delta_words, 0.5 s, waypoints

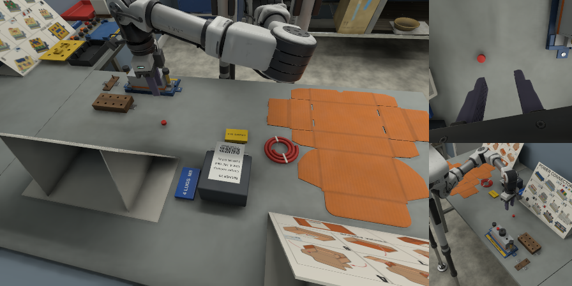R -206 397 512, 0 100 0, 0 0 100, 38. Base. Camera 524, -6 81 59, 100 7 0

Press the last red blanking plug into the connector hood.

R right 10 down 54 near 40 ccw 3 B499500500
